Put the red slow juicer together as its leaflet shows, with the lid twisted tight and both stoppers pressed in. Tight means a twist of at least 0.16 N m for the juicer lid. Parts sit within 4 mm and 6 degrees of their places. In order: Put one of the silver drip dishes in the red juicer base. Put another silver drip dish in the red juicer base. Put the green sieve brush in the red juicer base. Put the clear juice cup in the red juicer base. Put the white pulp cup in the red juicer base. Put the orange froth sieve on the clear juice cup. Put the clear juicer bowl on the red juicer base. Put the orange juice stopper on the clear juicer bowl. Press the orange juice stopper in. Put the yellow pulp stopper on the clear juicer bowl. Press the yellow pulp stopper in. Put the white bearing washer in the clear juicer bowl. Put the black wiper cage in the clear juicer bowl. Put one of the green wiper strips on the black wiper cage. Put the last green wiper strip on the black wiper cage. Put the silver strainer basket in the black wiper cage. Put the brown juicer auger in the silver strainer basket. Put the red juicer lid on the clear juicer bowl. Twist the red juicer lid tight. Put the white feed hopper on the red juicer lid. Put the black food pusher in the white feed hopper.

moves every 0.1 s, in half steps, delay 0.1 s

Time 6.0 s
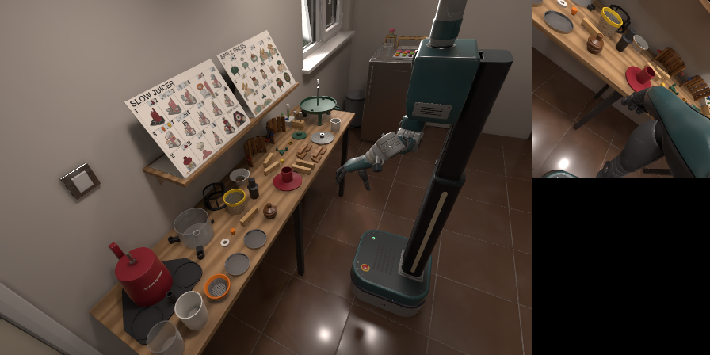C540 R566686450500600499412500547096t515488623i521606624m504606625r487607622l472604602e635672498

hold
R500504500
R500514500e500514500
R502528500e500530500
R502540500e500542500
R500550500e502544502
R500556498e503544503
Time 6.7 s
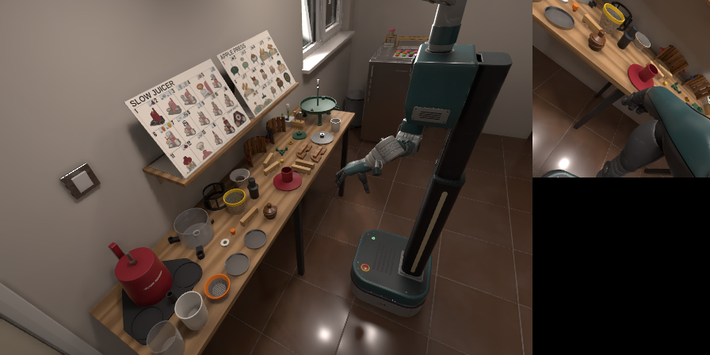C540 R566692450500600499412500547096t515488623i521606624m504606625r487607622l472604602e636680498

R500550498e504544501
R500544498e502544500
R500542500e500544500
R500542500e500544500
R502542500e500544500
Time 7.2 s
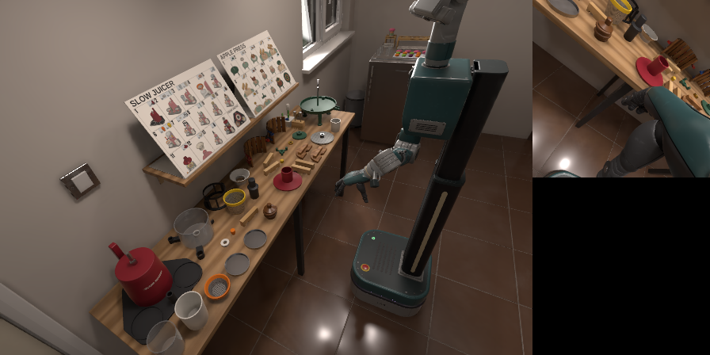C540 R565705450500600499412500547096t515488623i521606624m504606625r487607622l472604602e636691498

R502542500e500544500
R500544500e500544500
R500544500e500544500
R500542500e498544500
R500540498e498544500
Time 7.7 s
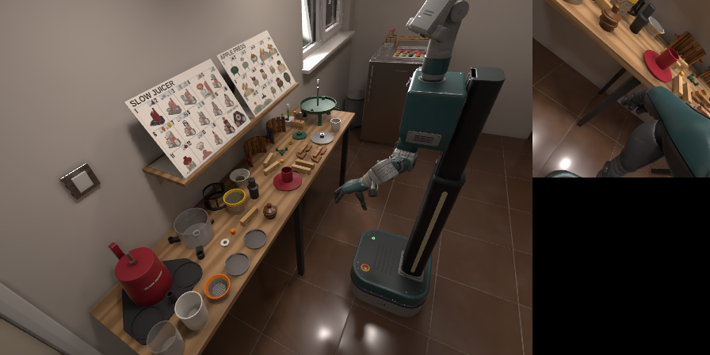C540 R566716450500600499412500547096t515488623i521606624m504606625r487607622l472604602e636702499

R500534498e497542497
R500522500e497532497
hold
hold
hold
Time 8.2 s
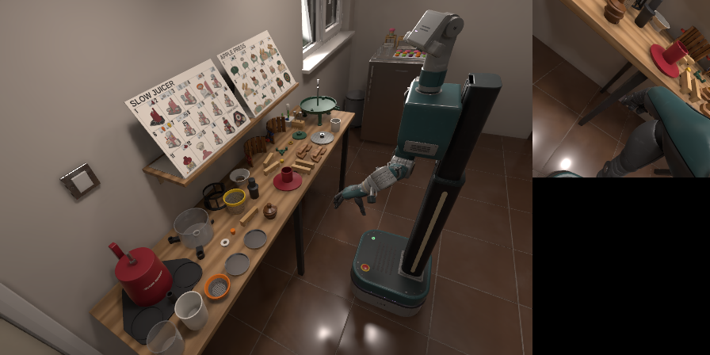C540 R565721450500600499412500547096t515488623i521606624m504606625r487607622l472604602e635708498

R502502498
hold
B500501500
B501504501
B503511503
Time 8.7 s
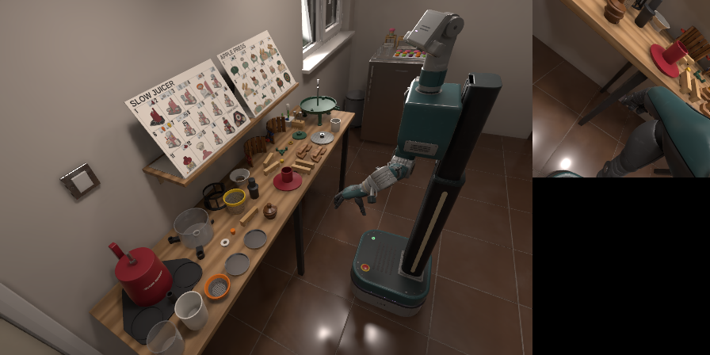C540 R566722450500600499412500547096t515488623i521606624m504606625r487607622l472604602e635708498

B505518504
B507525506
B508531507
B510537509
B511542509
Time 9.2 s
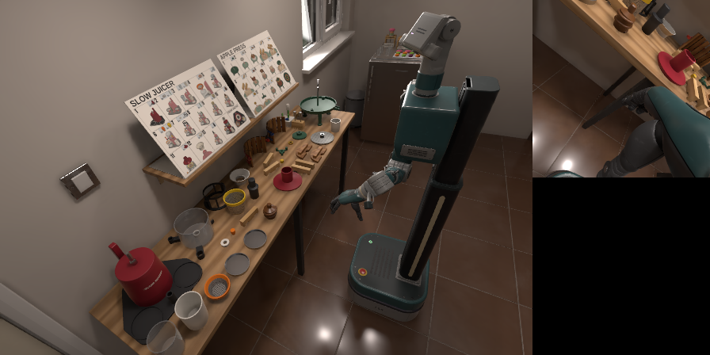C540 R558722440500600499411500546096t515488623i521606624m504606625r487607622l472604602e625708487

B513547511
B514552512
B515556514
B515560514
B516564515
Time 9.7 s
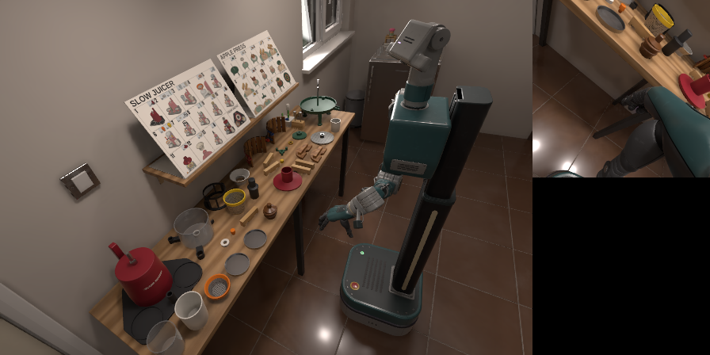C540 R541722417500600499409500542096t515488623i521606624m504606625r487607622l472604602e606708467

B517567515
B518568516
B518570516
R500500500 B518571516
B518571516
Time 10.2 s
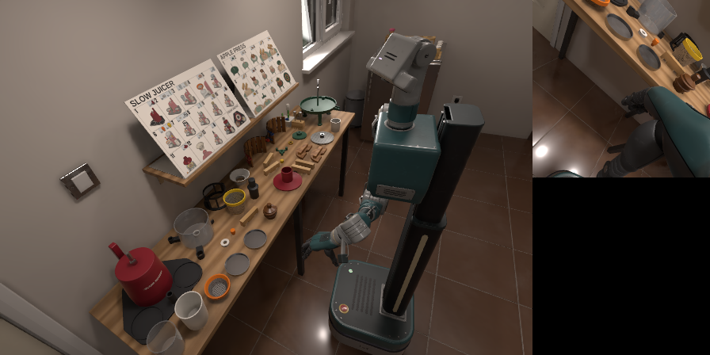C540 R520722385500600499407500537096t515488623i521606624m504606625r487607622l472604602e582708438

B518570517
B518569517
B518567516
B517565515
B516562514
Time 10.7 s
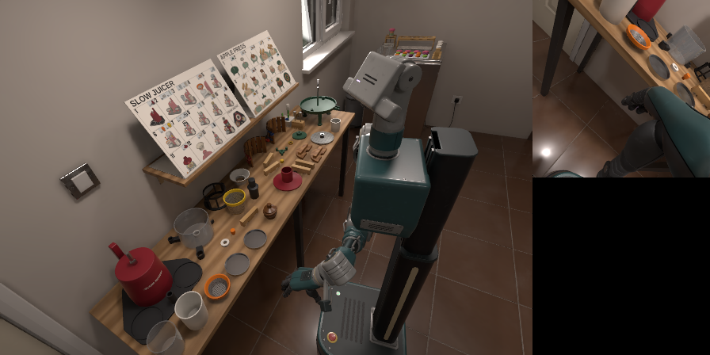C540 R501722351500600499405500531096t515488623i521606624m504606625r487607622l472604602e559708408

B515559514
B514554513
B513550512
B512545510
B510540509
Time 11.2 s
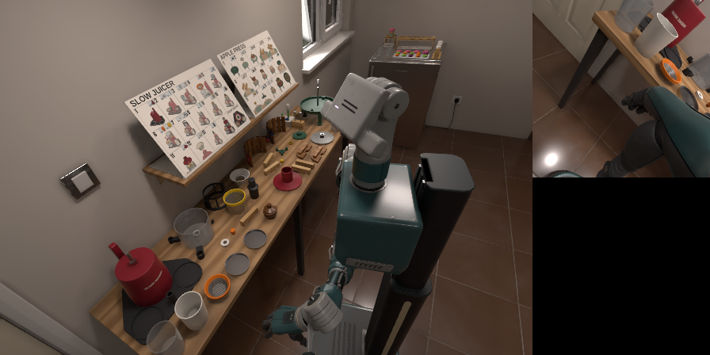C540 R487722323500600499404500527096t515488623i521606624m504606625r487607622l472604602e543708383

B509533508
B507527506
B506521505
B504515503
B502508502
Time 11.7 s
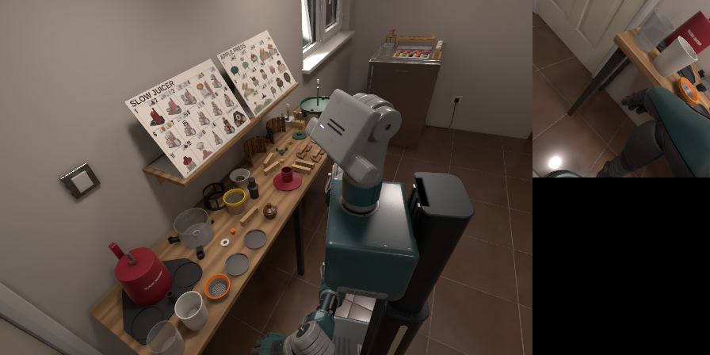C540 R480722308500600499403500525096t515488623i521606624m504606625r487607622l472604602e536708371

hold
hold
hold
hold
hold
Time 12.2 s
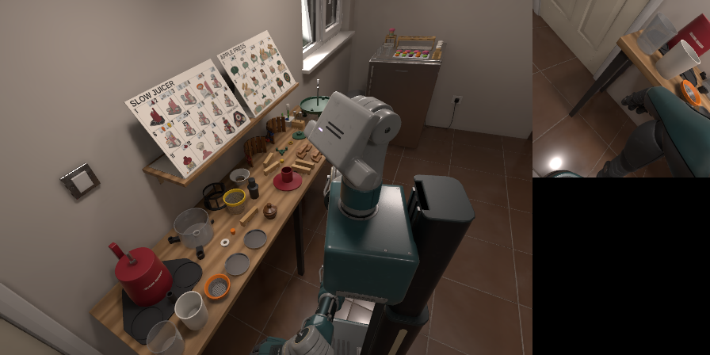C540 R480722307500600499403500524096t515488623i521606624m504606625r487607622l472604602e536708371

hold
Rr500499500
Ri501500500m501500500r500480501l501492504
Ri502500500m502500500r501448487l503463506
Ri502500500r502438457l507439486
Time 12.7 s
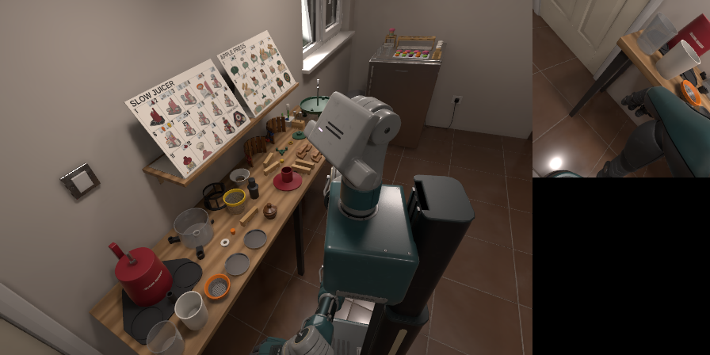C540 R480722307500600499403500524096t515488623i522605624m505606625r488580621l473590608e536708371

Rr502461448l506448460
Rr502488463l504476456
Rr501499488l500497472
Rr500500498l500500492
R500500502r500500498l501500498
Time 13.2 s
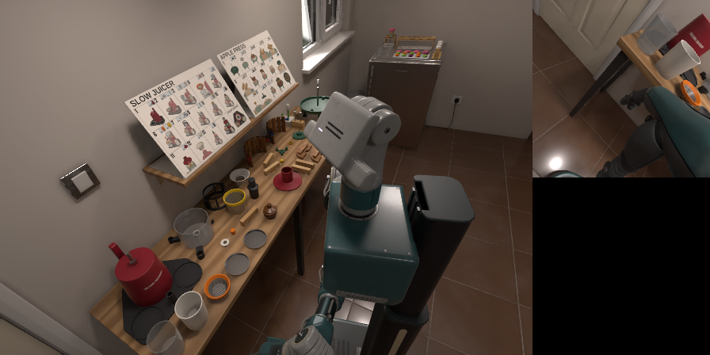C540 R480722307500600499403500524096t515488623i523606624m506606625r490540569l479539562e536708371

R489496512503500497500r500501497l500500498e477500509
R475492527503500495500r500500498l500500498e452498520
R463488547504500493500r500500499l500500499e432496540
R457486564503500495500r500500499e422494563
R456480588503498497500e416488594
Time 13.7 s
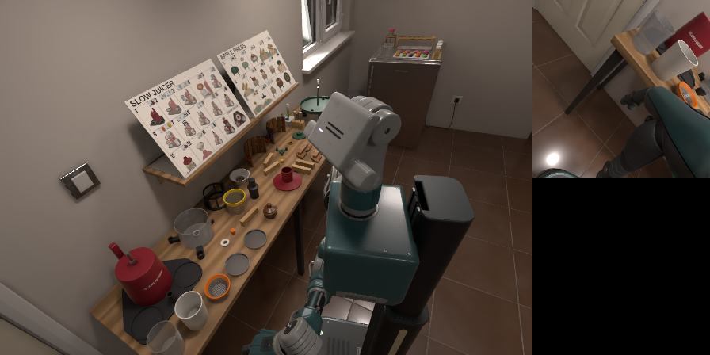C540 R473720316504600501403503524096t515488623i523606624m506606625r490540567l479538560e524708378

R458476607500494498500e445490607
R459474618498492500500e480492608
R465476619498492500500e501492605
R465476621500492500500
R465478621500490500500
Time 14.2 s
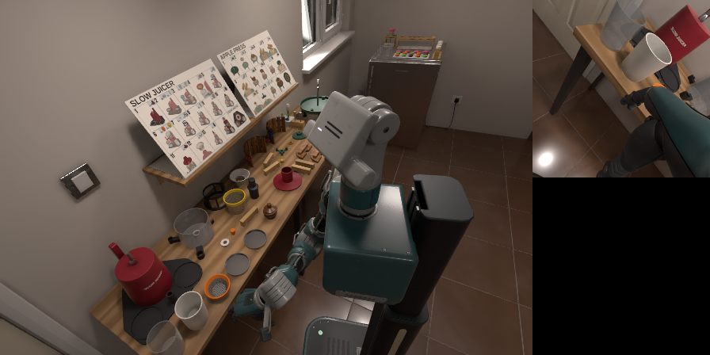C540 R463714345505600501402505518096t515488623i523606624m506606625r490540566l479538560e517705405

R465482621498490498500
R467486622499490496500
R471492623499492494500e526462604
R476494624499490494500
R488494626497490495500
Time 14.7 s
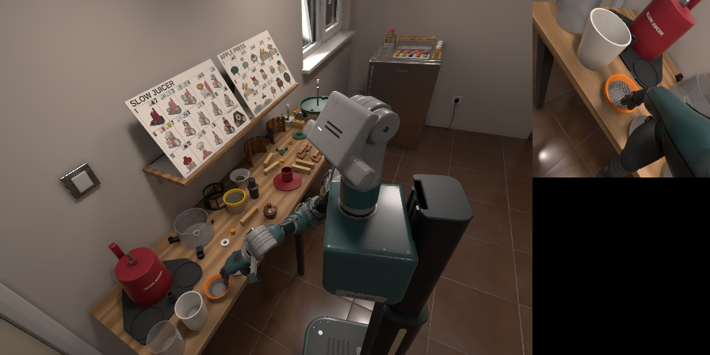C540 R455711377509600500401509509096t515488623i523606624m506606625r490540566l479538560e523696432

R500490627495490497500
R513488626496490499500
R520484623496490501500
R530486615497492503500
R535488602499496506500
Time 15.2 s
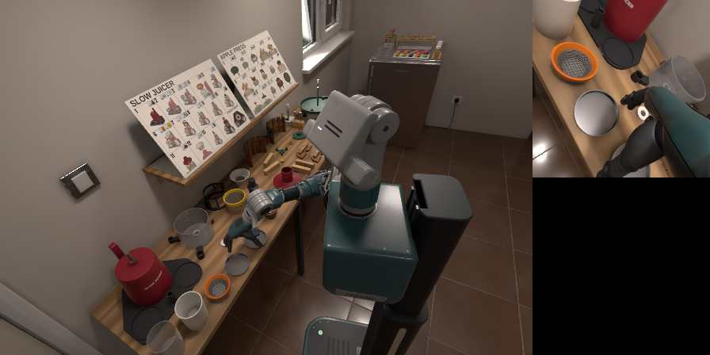C540 R457708409510599497400510500096t515488623i523606624m506606625r490540566l479538560e543679455

R536498578502498509500
R531508554504498511500
R521520527504500511500
R510524508504500509500
R504518499
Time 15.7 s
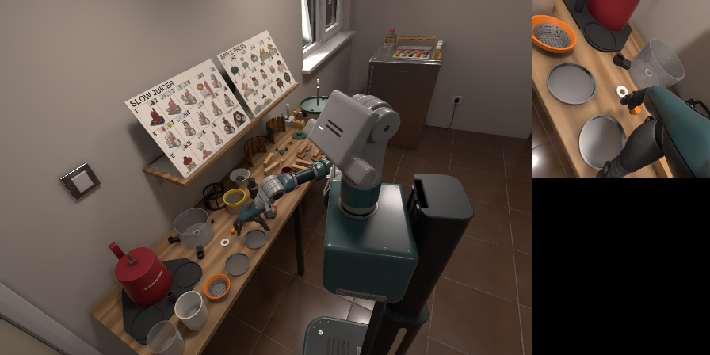C540 R463711422501600499400501499096t515488623i523606624m506606625r490540566l479538560e560667462

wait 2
R500500498
R500502498
R500514502502502500500
R499528504
R499536504
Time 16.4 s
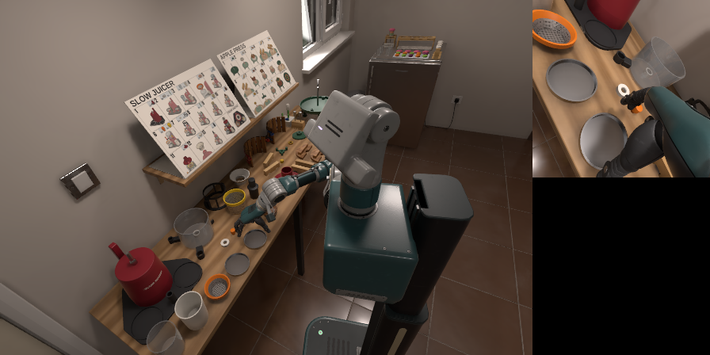C540 R463714422501600500400501500096t515488623i523606624m506606625r490540566l479538560e561668461

R501536504
R502534502
R500530500
R500522498
R500516498
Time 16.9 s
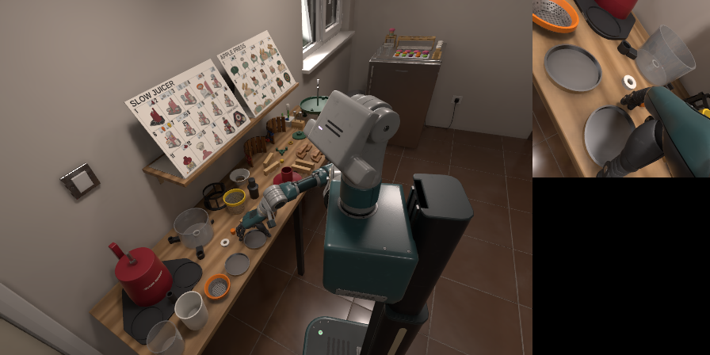C540 R463722423501600500400501500096t515488623i523606624m506606625r490540566l479538560e562671459

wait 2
R500500498
hold
Rt500503501i500494501m500497500
Rt500505501i500492501m500495500
Ri500493501m500495500
